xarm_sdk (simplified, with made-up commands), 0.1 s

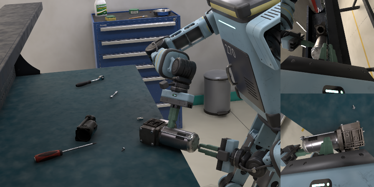R 372 82 85, 32 31 -90, 72 -69 2, 0. L 270 132 3, 71 -70 1, 26 25 -93, 7. Base. Camera 655 1385 697, -13 -93 -34, -99 15 -5
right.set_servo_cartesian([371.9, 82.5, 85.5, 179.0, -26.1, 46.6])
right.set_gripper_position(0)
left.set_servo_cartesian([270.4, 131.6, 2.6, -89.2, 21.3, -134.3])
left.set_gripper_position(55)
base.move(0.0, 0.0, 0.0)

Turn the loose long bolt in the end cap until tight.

right.set_servo_cartesian([372.0, 82.6, 74.5, 179.1, -25.4, 46.5])
left.set_servo_cartesian([271.9, 133.3, -0.3, -89.6, 43.5, -134.6])
left.set_gripper_position(0)
base.move(0.0, -0.1, 0.0)
